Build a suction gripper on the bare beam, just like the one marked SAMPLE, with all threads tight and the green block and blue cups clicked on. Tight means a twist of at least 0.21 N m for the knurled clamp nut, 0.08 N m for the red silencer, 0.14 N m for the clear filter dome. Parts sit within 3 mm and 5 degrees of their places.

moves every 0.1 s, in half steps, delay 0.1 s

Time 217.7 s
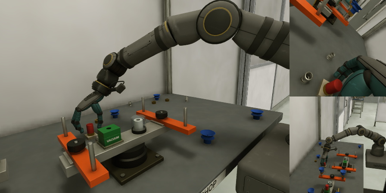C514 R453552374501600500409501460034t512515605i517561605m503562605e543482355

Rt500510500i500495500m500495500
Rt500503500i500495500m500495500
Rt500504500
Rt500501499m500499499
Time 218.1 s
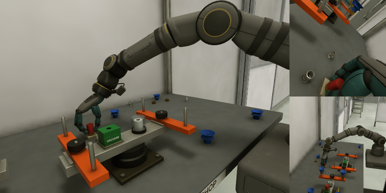C514 R453552374501600500409501460017t512523605i517553606m503553605e543482355

Rt501506498i500496499m501499499
Rt501509497i500495498m501498499
R502496501
R502482501t501509498i500493498m500496499
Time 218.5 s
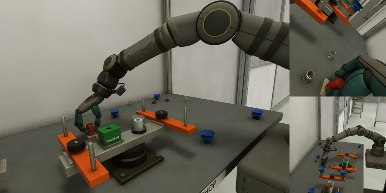C514 R453552374501600500409501460015t513525604i518552605m504553605e543482355

R504464498
R516442480499492502500t501509498
R530428455500482500500
R548422426500470500500t501510497
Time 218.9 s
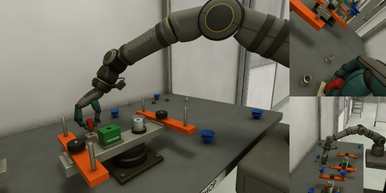C514 R454545372500600500410500457015t513525604i518551605m504552605e545478354

R562422406500462500500t501511497i499493498
R570428392500456500500t501512496i499492497m500496498e554422458
R575432386498452499500e555430457
R576438384498452499500t501513497i500491497m500495499
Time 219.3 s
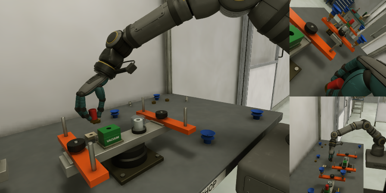C514 R465533356500600501422500438014t513525604i518551605m503552605e554465348

R574442390498454499500
R565454401498460499500
R556466417498466499500
R540484440498474499500
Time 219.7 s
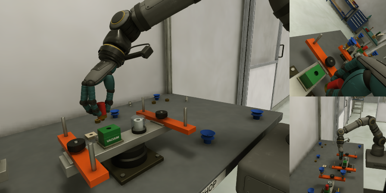C514 R475525339500600500438500421014t513525604i519551605m503552606e562457343

R525496461498482499500
R514504483t502511497i499492498
Ri499493498
R503502500t501510497m500496498
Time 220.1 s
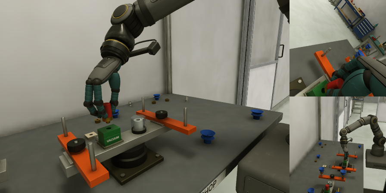C514 R479525334500600500445500417014t513525605i518551606m503552606e564456342

Rt501509497
R502498501t501508498i499494498
Rm501497499
R503500502t501513496i499492497
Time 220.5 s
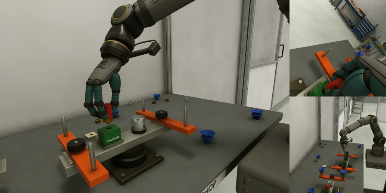C514 R479525334500600500445500417014t513524605i518551605m503551605e564456342

R508506503t501514496m501496499
R508512503t501515496i500491497m500495498
R505512504
R497512500
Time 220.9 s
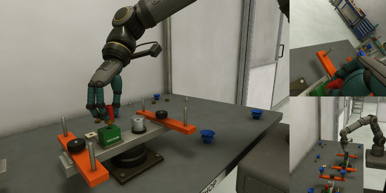C514 R479527334500600500445500417014t513525604i518551605m503551605e564456342

R491512498
R491512498t501512496
R497510500
R503510502t500511497i499492498m500496499
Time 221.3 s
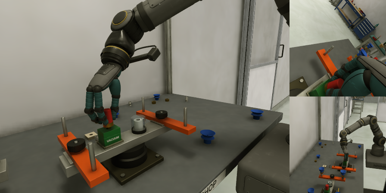C514 R478528334500600500445500417014t513524604i518550605m503551605e563457342

Rt501512497
Rt501514496i499492497m500496498
hold
R502508501501500498500t502513496
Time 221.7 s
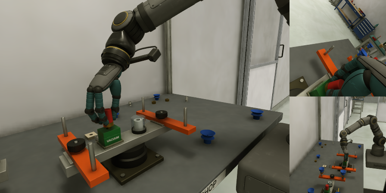C514 R479528334500600500445500417014t512524604i518550605m503551605e563456342

Rt502514496
hold
hold
R500496503
R502484501
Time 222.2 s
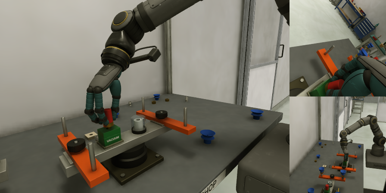C514 R479528334500600500445500417013t513524604i518550605m503551605e563456342

R500476503
R500472503
hold
R503488502
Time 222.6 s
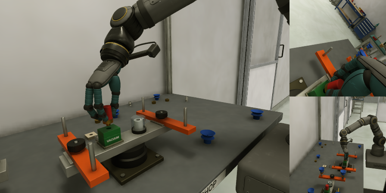C514 R478525334500600500445500417014t513524604i518550605m503551605e564456342

hold
hold
hold
hold
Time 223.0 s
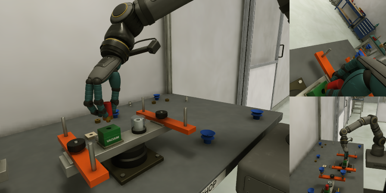C514 R479524334500600500445501417014t513524604i518550605m503551605e564456342

R503508502
R506516505
R505518504
R500516503
R493514499
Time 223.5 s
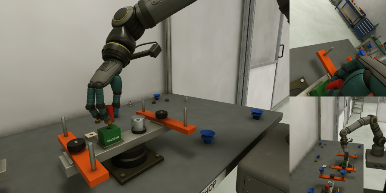C514 R479527334501600500445500417014t513524604i518550605m503551605e564456342

R490514497
R494512498
R502508501
hold
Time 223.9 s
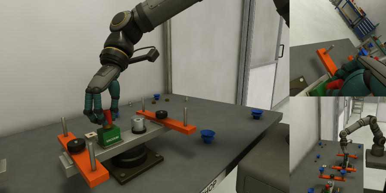C514 R478529334500600500445500417014t513524604i518550605m503551604e562457342

hold
hold
hold
R502502501500542500500
R500502503500582500500
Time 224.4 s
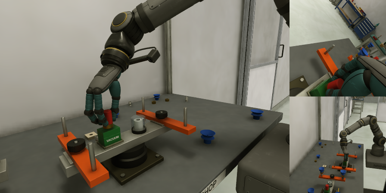C514 R478529334500600500444500417014t513524604i518550605m503551604e563456342

R500502503500618500500
R500502503500628500500
R502500504500622500500
R500500503502612501500
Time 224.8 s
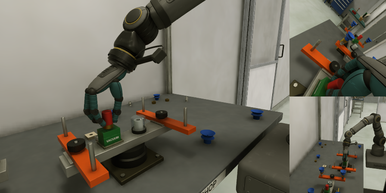C514 R478529334501600500407501464013t513525604i518551605m503551604e573451335

R500500503500604503500t501514496i499490497
R499500502500602503500
R500500503500602503500e496510431
R499500504502610501500
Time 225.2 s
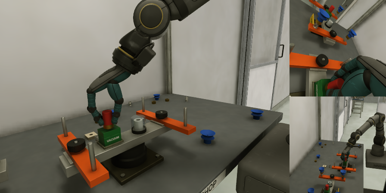C514 R478529334501600499402501522013t512525604i518551605m503551605e575450326

R501500506503620500500
R501498506503630500500
R501500506503634500500
R502500504503634500500
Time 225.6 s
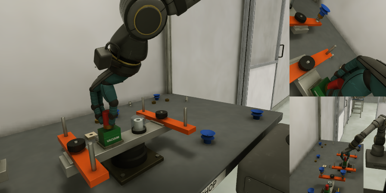C514 R478529334501600499436502577014t512525604i518551605m503551605e569456313

R502500504503634500500
R503500502503634500500
R503500502501634498500
R504502501501618498500
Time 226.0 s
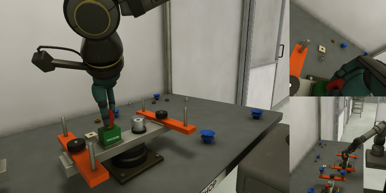C514 R478529335499600500506500600014t512525604i518550605m503551605e555469306

R503502502498594499500
R504502501498560499500
R503502502498532499500
hold
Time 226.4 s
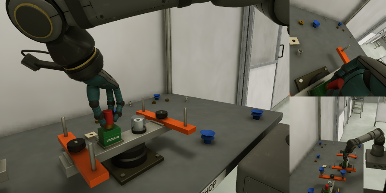C514 R478529335499600500554500584014t512525604i518550605m503551605e545479309

hold
hold
Rt503513497i499491497m501496500
Rt501506499i499496499m500498500
Rt500499500i500501500m500500499
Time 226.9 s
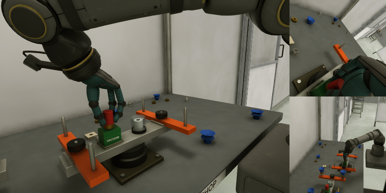C514 R478529335500600500556500583014t512525604i518550605m503551605e544480310

R502502501500492500500m500501499
R500502500500454500500t500499500i500502500m500502500
R498500499500412500500t500498500i500502500m500503500
R498498499500378500500t500496500i500504500m500504500
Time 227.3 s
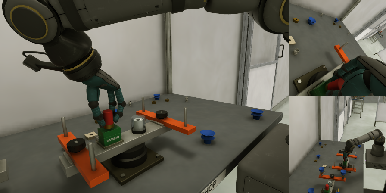C514 R478529335500600500547500588018t512522605i518553606m503553605e548476307

R501498498500362500500t500494499i500508499m500506500
R501498498500358500500t500497500i500507500
R502500497500356500500i500504500
R502500497500356500500m500502500
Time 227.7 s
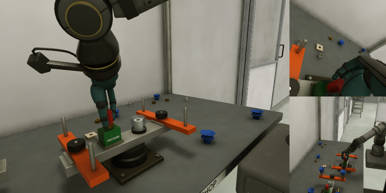C514 R478529334500600499475501597029t512518604i518560605m503559605e565460309

R504500498500358500500t501501500
R504498498499368502500
R503498500499380502500
R502496501499390502500
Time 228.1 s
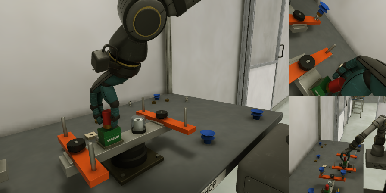C514 R478530333502600500414502552029t513518604i518560605m503560605e574451322

R502496504499396502500
R502494507500400503500
R501494506499396502500
R500494503498386503500
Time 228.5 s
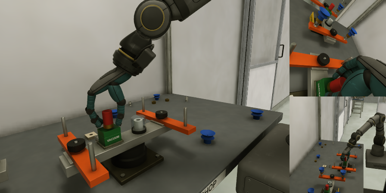C514 R479530334502600501400502497029t513519604i518560605m503560605e575450332

R499494502496374502500
R499494502495364503500e433534549
R500494503495368503500
R502496504496388502500
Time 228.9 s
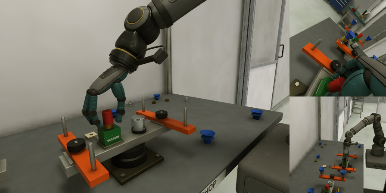C514 R479529334501600502425502434029t513519604i518560605m503560605e566454340

R502498504497418500500
R502498504497454500500
hold
hold
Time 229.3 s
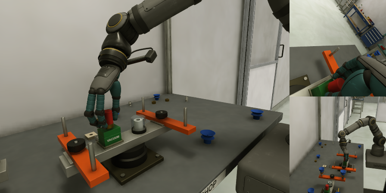C514 R479529334500600501461501408029t513519604i518560605m503560605e559459343

hold
R500500503500500500500t500502500i500498500m500499500
Rt500505500i500495500m500496500
Ri500495500
R502498501t500505500i500495500m500496500
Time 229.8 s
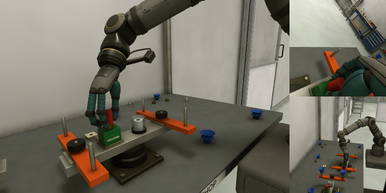C514 R479529334500600500462500407022t513522604i518556605m503557605e559460344

Rt500504500i500495500m500496500
Rt500504500m500496500
R502498501500504500500t499500500i500499500m500498501
R502500501500514500500t500506498i499496498m500500499
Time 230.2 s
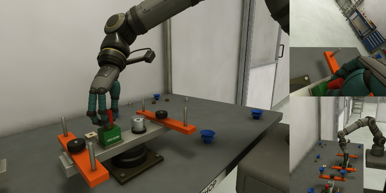C514 R479529334500600500462500408017t513524605i518553606m503554605e559459344

R500500500500550500500t501512496i499492497m501498499
R500500500500590500500t502514496i499491497
R500498500500620500500m500497499
R502500501500632500500i500491497m500496498
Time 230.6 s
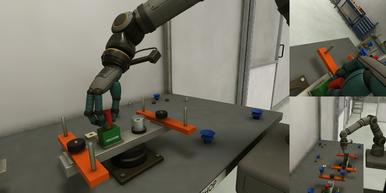C514 R479529334501600501430501429014t512526604i518552605m504554605e566454340

R500500503500626500500t502514496i500490497m500495498
R500500503502614501500t503516495i499488496
R499500502502604501500t503517494m500495498
R499500502502598501500
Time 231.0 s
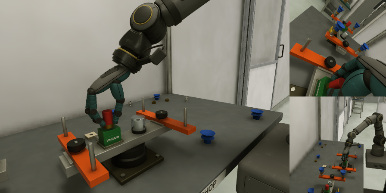C514 R479530334501600500401502488013t512527604i518552605m503554604e575450332

R497500500500596500500
R499500502502600501500
R498500503502612501500e479520420
R498498506504626501500
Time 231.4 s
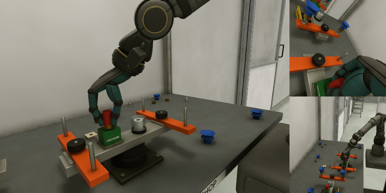C514 R478530333501600498409502542013t512527604i517552605m503554604e575451323

R498498506504634501500
R498498506504638501500
R499498504503640500500
R502498504503640500500
